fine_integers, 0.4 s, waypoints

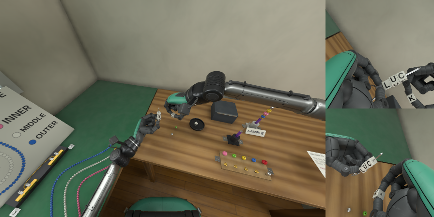R 450 -46 920, 0 2 -100, 69 73 1, 3, tips 18 33 107, 18 58 108, 7 44 65, -10 41 58, -22 41 52. L 452 12 892, 26 -95 19, -97 -26 0, 0, tips 17 -37 106, 19 -56 108, 7 -44 67, -10 -42 60, -22 -41 54. Base. Head 0 38. Camera 147 0 1281, 69 0 -72, 0 -100 0
45000,-4639,92022,-11559,-29159,-262,312,1794,3307,10654,1826,5797,10819,657,4442,6532,-992,4145,5770,-2152,4142,5241,45158,1217,89190,12386,-9437,14983,0,1741,-3669,10607,1857,-5554,10816,670,-4428,6671,-1000,-4179,5974,-2185,-4061,5415,0,0,0,10,6633

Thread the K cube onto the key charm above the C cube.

45777,481,98509,-6972,-30451,-438,0,1818,3615,10474,1913,5359,10587,656,4393,6565,-1000,4157,5761,-2111,4083,5291,45159,1228,89183,12389,-9441,14977,0,1775,-3969,10435,1892,-5285,10675,663,-4438,6629,-1004,-4179,5987,-2150,-4064,5415,-5,-3,0,18,6633
